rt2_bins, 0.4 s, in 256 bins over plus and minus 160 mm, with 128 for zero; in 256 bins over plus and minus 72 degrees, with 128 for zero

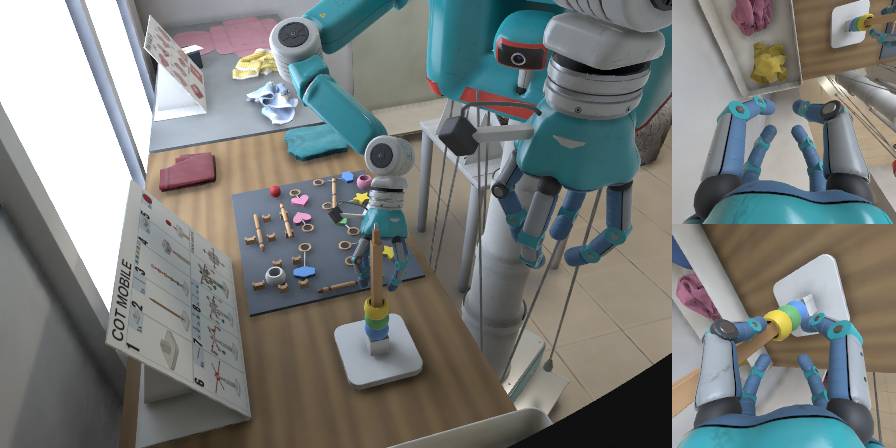R 472 -32 164, 46 26 -85, -87 32 -37, 53, tips 0 -33 123, 33 0 123, 0 33 123, -33 0 123. L 604 256 495, 0 0 -100, 0 -100 0, 30, tips 0 22 123, 22 0 123, 0 -22 123, -22 0 123. Base. Camera 946 348 771, -55 -56 -62, -68 73 -6

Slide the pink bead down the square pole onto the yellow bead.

0 78 82 140 132 140 107 149 128 128 128 128 128 128 128 128 128 128 128 128 128 128 128 128 128 128 194 128 128 128 128 128 128 128 128 128 128 128 128 128 128 128
